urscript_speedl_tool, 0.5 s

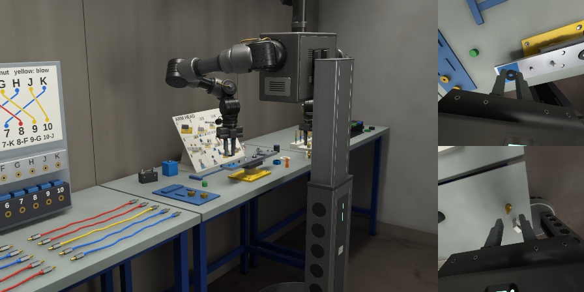R 484 531 2403, 0 100 0, 79 0 -61, 35. L 42 477 1981, 0 100 0, 93 1 38, 21. Base. Camera 613, 0 22 98, 100 1 0

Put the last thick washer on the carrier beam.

speedl(in_tool([0.000, 0.000, 0.000, 0.00, 0.00, 0.00]), a=5) # right
rq_move(175) # right
speedl(in_tool([0.063, 0.171, 0.013, 0.00, 0.00, 0.00]), a=5) # left
rq_move(252) # left
set_base([0.000, 0.000, 0.000])
